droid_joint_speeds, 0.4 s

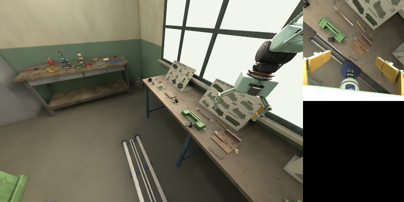R joints -4 19 113 -1 48 5, 663 38 290, 0 -2 -100, 0 -100 2, 176. Torso joints 147. Base. Camera 55 252 728, 68 38 -63, 49 -87 0

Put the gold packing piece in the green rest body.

[0.00, 0.00, 0.00, 0.00, 0.00, 0.00, 0.00, 0.000, 0.045, 0.069, 0.323]
